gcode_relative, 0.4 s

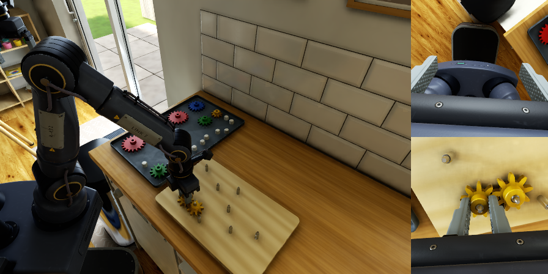R 79 -537 956, 0 -1 -100, -82 -58 0, 24. L 377 -16 1287, 0 0 -100, 0 -100 0, 110. Base. Camera -381 -611 1627, 74 1 -67, -1 -100 -2

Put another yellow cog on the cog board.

T1 G91 G1 X0.4 Y-0.2 Z0.0 A0.1 B0.2 C0.0 S35.7
